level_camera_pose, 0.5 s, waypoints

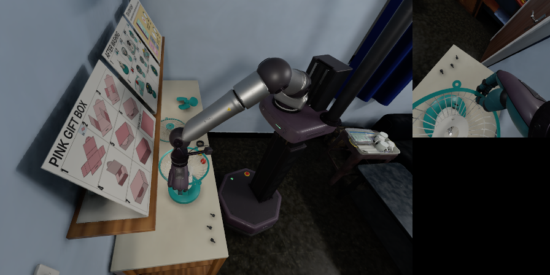R -41 726 410, -4 96 29, 4 29 -96, 0, tips 15 40 124, 24 51 125, 5 53 125, -10 42 56, -22 42 51. Base. Camera 957, 5 73 69, 100 -8 0
R490682352496596529504529404000t500500500i500500500m500500500r500500500l500500500 B500500500

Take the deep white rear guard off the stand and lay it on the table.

R490677354496596529504529404001t503524489i497489495m500490495
